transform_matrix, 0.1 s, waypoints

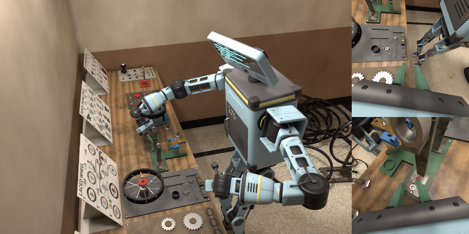R 489 -250 42, -43 51 -74, 77 64 0, 33. L 306 307 178, -15 -59 -79, -96 27 -1, 23. Base. Camera 678 1087 1166, -19 -79 -58, -97 25 -1
right matrix: -0.477 0.767 -0.429 0.489 0.570 0.642 0.513 -0.250 0.669 0.000 -0.743 0.042; gripper: 0.033
left matrix: -0.216 -0.964 -0.154 0.306 -0.761 0.265 -0.592 0.307 0.612 -0.011 -0.791 0.178; gripper: 0.023
base: 0.000 0.000 0.000

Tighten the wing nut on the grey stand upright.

right matrix: -0.478 0.767 -0.428 0.491 0.569 0.642 0.514 -0.267 0.669 0.002 -0.743 0.042
left matrix: -0.216 -0.964 -0.155 0.307 -0.761 0.266 -0.592 0.307 0.612 -0.010 -0.791 0.178
